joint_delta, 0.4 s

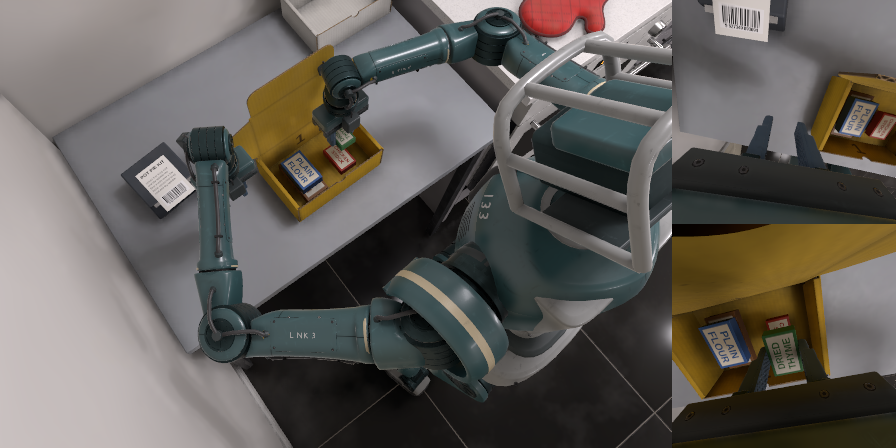R joints 78 9 -85 78 -102 91 -107, 479 13 106, 0 -1 -100, -7 -100 1, 39. L joints 64 47 -57 92 73 -104 34, 499 283 149, 0 0 -100, -6 -100 0, 32. Torso joints 423. Base. Camera 62 410 1121, 25 -23 -94, -67 -74 1

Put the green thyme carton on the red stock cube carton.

R451478465449462438480498 B500500500
